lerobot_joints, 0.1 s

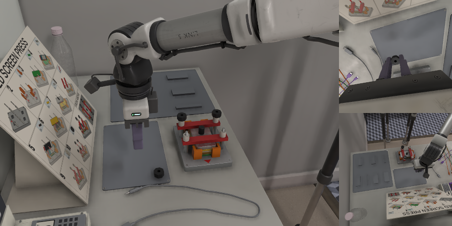R joints -65 103 110 96 79 69 -40, 740 183 828, 1 0 -100, 23 -97 0, 21. Torso joints 625. Base. Camera 619 706 1268, 8 -82 -57, -100 -10 0
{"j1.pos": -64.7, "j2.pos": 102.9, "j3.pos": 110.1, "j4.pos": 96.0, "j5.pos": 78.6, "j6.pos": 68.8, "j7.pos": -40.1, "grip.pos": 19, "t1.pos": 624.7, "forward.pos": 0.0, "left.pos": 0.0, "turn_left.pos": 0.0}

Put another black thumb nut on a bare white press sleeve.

{"j1.pos": -69.5, "j2.pos": 108.1, "j3.pos": 109.7, "j4.pos": 106.5, "j5.pos": 76.6, "j6.pos": 67.0, "j7.pos": -66.7, "grip.pos": 12, "t1.pos": 624.6, "forward.pos": -0.1, "left.pos": 0.0, "turn_left.pos": 0.0}
